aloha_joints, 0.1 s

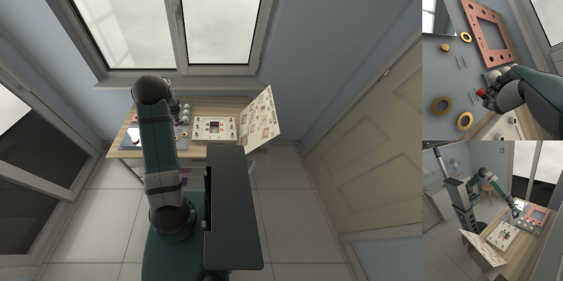R joints 81 40 96 16 -19, 159 -587 845, -22 10 -97, 41 -89 -19, 12, tips 16 33 124, 21 60 125, 4 60 126. Torso joints 583. Base. Head -90 52. Camera -60 97 1528, 0 -62 -79, -100 0 0
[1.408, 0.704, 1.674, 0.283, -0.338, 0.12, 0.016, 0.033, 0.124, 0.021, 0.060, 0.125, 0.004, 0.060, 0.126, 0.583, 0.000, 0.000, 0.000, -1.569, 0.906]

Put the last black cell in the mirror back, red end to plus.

[1.396, 0.752, 1.543, 0.507, -0.685, 0.00, 0.017, 0.051, 0.118, 0.021, 0.049, 0.121, 0.004, 0.052, 0.123, 0.583, 0.000, 0.000, 0.000, -1.567, 0.906]
